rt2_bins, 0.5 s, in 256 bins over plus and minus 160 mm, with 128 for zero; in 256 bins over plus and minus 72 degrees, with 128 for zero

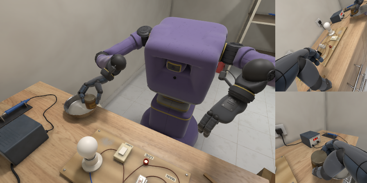R 699 -230 896, 63 27 -72, 39 -92 0, 38, tips 17 14 106, 26 67 107, 7 67 107. L 646 226 947, 0 -1 -100, -91 42 0, 55, tips 17 -5 106, 26 -75 107, 7 -75 107. Camera 1034 158 1329, -70 -35 -62, -47 88 3

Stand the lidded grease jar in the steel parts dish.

0 130 71 120 128 128 113 185 128 128 128 128 128 128 128 128 128 128 128 128 128 128 128 88 128 128 128 128 128 128 128 128 128
